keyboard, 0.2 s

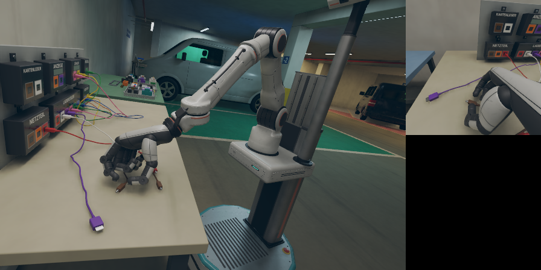R -155 341 500, -9 85 -52, -99 -1 16, 10, tips 24 44 155, 25 90 157, 9 62 105, -14 57 94, -31 56 84. Base. Camera 1210, 6 31 95, 98 -18 0

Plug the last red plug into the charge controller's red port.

> d22 r21 w24 i2 q7 j1
